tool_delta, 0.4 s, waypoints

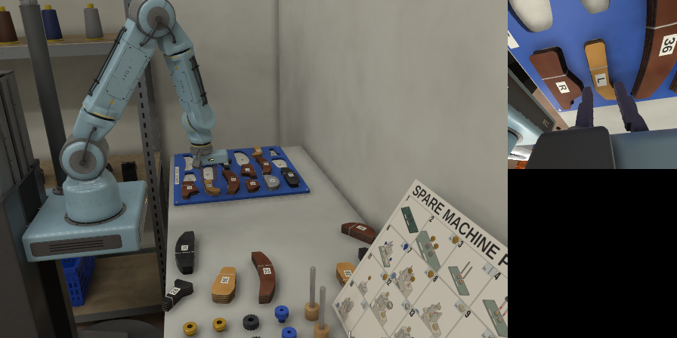R -173 533 1264, 1 100 0, 98 -1 17, 29. Base. Camera 1367, -1 37 93, 100 3 0

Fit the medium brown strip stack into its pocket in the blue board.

R349526490500500502515
